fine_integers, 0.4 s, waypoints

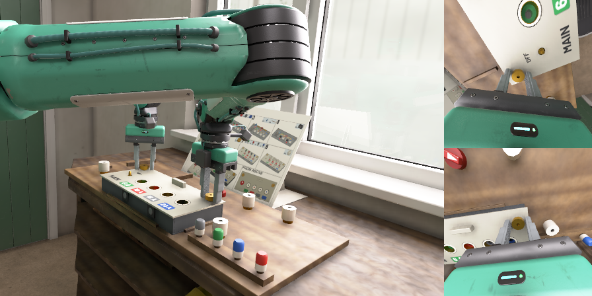R 579 -218 860, 0 0 -100, 3 -100 0, 33. L 579 81 859, -1 0 -100, -81 58 0, 33. Base. Camera 40 -778 1145, 69 69 -21, 71 -70 8
57865,-21827,86008,31401,456,-30,3318,57863,8054,85944,14347,-27864,11,3318,0,0,0

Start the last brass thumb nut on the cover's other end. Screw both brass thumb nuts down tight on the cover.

57884,-21831,86042,30768,6390,-41,1718,57881,8046,85968,19368,-24668,-97,2004,0,-1,-3
